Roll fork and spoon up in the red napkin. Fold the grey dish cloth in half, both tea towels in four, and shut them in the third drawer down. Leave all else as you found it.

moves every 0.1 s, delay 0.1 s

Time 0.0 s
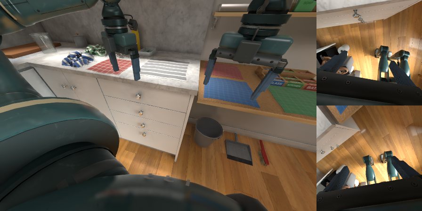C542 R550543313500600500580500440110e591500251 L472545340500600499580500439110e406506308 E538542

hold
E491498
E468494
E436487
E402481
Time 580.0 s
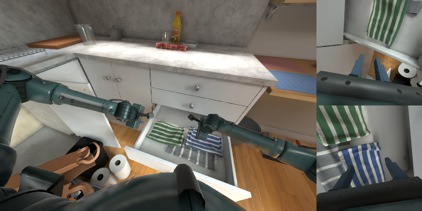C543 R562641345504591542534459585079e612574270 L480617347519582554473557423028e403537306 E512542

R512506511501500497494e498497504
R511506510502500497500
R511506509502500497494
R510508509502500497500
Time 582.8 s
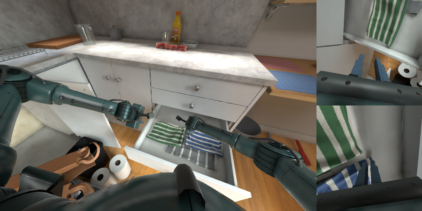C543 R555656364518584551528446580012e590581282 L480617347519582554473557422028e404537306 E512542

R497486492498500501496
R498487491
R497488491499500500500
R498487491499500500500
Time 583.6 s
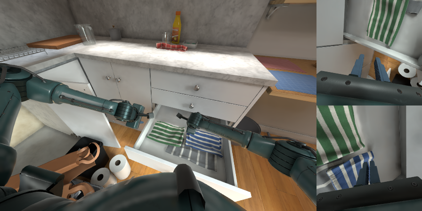C543 R554646357517586548528450582005e597578280 L480617347519582554473557422028e404536307 E512542

R500489490498500500500
R500489490498500501500
R501490490
R501490489499500500500
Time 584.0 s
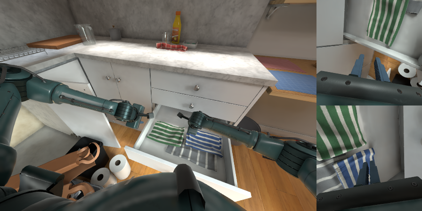C543 R554641352516587546529451583005e600576279 L480617347519582554473557422028e404536307 E512542

R502490488498500500500
R502490489
R501494493
hold
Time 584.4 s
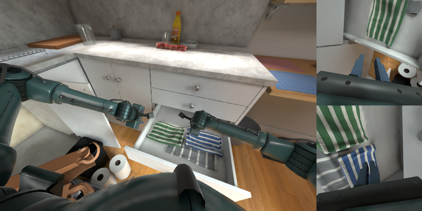C543 R555636347516588544529453583005e604574277 L480617347519582554473557423028e404536307 E512542

hold
hold
R498496491499500501500
R496493482497500501500
R495491477497500502500
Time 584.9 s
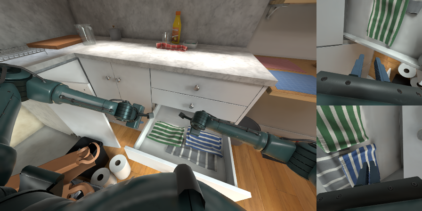C543 R554636346516589544529454584005e605574277 L480617347519582554473557422028e404536307 E512542

R495491477497500502500
R495491476496500501500
R494491474496500501500
R494492472496500501500
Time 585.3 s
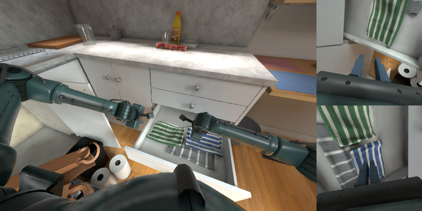C543 R552632336514591539530458586005e608573274 L480617347519582554473557423028e404536307 E512542

R493493470496500502500e507497495
R493494469496500502500
R493495468495500502500
R492497466495500502500
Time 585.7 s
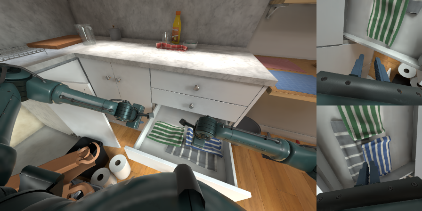C543 R550628323512593534531464588005e612572272 L480617347519582554473557422028e404536307 E512542

R491498464495500502500
R491501461494500502500
R491502460494500502500
R490502459494500502500
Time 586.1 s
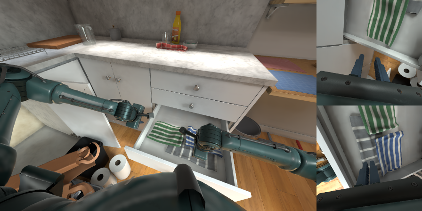C543 R547628308509596527532471590005e614574268 L480617347519582554473557422028e404536307 E512542

R490503459494500502500
R491504462494500502500e500506495
R492504466494500502500
R493505471494500502500
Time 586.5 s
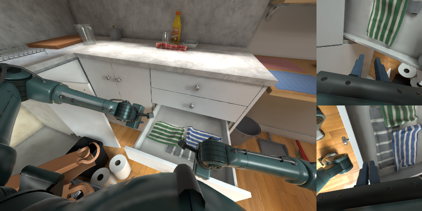C543 R543629291506598519532480593005e614577265 L480617347519582554473557422028e404536307 E512542

R495507476495500502500
R497515482497500501500
R498523486
R499526493
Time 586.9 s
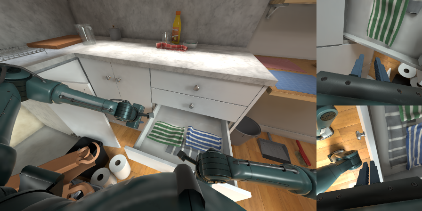C543 R541632280504599513533487594005e614581262 L480617347519582554473557422028e404536307 E512542

R500524498501500500500
R501523502
R501521504502500499500
R501513503
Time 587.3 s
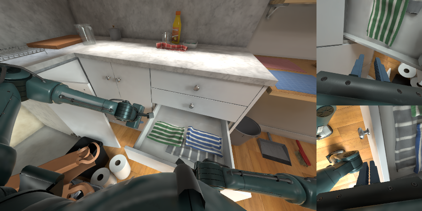C543 R541643279504599513533486593005e614584259 L480617347519582554473557422028e404536307 E512542

R500504501
hold
R500500500
R500500501
R503500507501500500500
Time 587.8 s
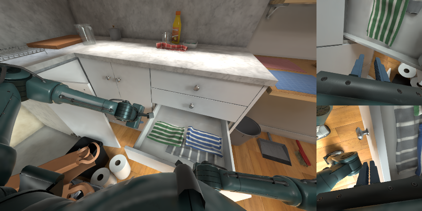C543 R541646279505599515533485593005e613585258 L480617347519582554473557422028e404536307 E512542

R505500514502501499500
R507500518503501499500
R507500520504500499500
R508500522504500498500
